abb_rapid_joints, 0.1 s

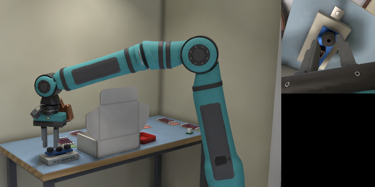R joints -3 7 101 0 71 87, 720 29 70, 0 0 -100, 100 9 0, 30. Camera 77 1273 498, 23 -96 -17, -97 -24 2
MoveAbsJ [-2.5,7.3,100.8,0.1,71.5,87.5], vmax, fine, tool0;
g_MoveTo 30.4;

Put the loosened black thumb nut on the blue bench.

MoveAbsJ [-2.5,7.7,101.1,-0.1,71.4,116.1], vmax, fine, tool0;
